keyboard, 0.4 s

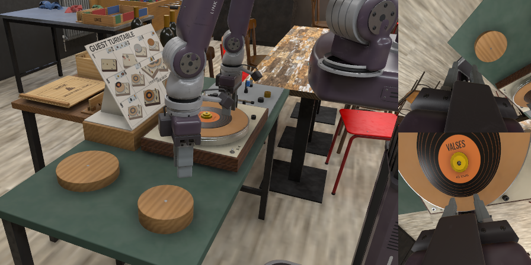R 109 475 1101, 0 100 0, 38 0 93, 42. L -24 396 624, -1 100 1, -22 -1 98, 32. Base. Camera 608, 1 46 89, 100 -2 0

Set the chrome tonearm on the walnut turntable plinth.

R> a1 L> a1 B 46 -95 -0.2
